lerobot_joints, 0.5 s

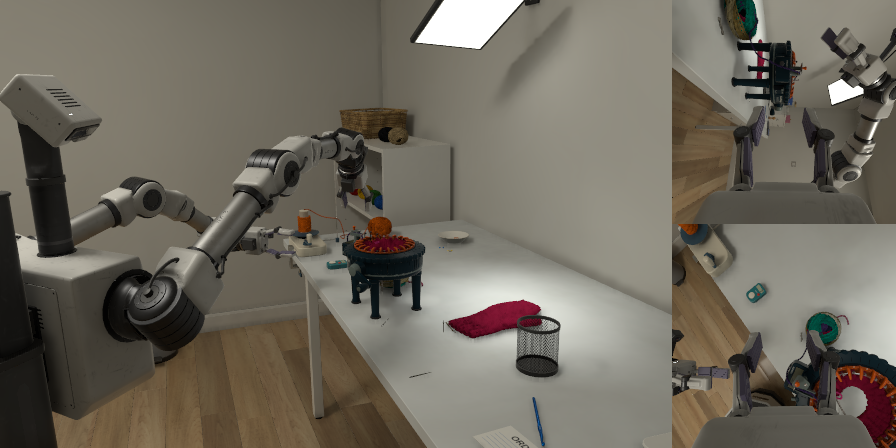R joints 126 1 36 13 -58 -14, 823 -222 244, 52 19 -83, 19 -98 -11, 58. L joints 112 -10 60 103 -80 -39, 714 -65 143, 11 -99 0, 0 0 100, 49. Torso joints 446. Camera -601 -990 582, 84 49 -24, 50 -87 -4
{"right_j1.pos": 125.9, "right_j2.pos": 1.3, "right_j3.pos": 36.5, "right_j4.pos": 12.9, "right_j5.pos": -58.1, "right_j6.pos": -14.0, "right_grip.pos": 60, "left_j1.pos": 112.0, "left_j2.pos": -9.9, "left_j3.pos": 60.2, "left_j4.pos": 102.5, "left_j5.pos": -80.3, "left_j6.pos": -39.4, "left_grip.pos": 51, "t1.pos": 446.0}

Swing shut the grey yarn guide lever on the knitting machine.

{"right_j1.pos": 117.5, "right_j2.pos": 2.7, "right_j3.pos": 13.1, "right_j4.pos": 13.1, "right_j5.pos": -83.1, "right_j6.pos": -31.2, "right_grip.pos": 60, "left_j1.pos": 108.5, "left_j2.pos": -15.5, "left_j3.pos": 51.5, "left_j4.pos": 105.8, "left_j5.pos": -75.4, "left_j6.pos": -35.0, "left_grip.pos": 51, "t1.pos": 445.3}
